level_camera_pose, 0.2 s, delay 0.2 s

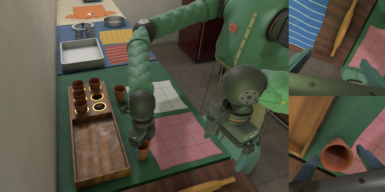R -8 649 537, 0 100 0, 46 1 89, 86. L 210 474 384, 0 100 0, -45 0 90, 110. Base. Camera 709, 0 61 79, 100 0 0
R498662384500600500546501589086 L552619346500600500455500590110 B500500500

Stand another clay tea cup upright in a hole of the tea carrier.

R498662384500600500546501589053
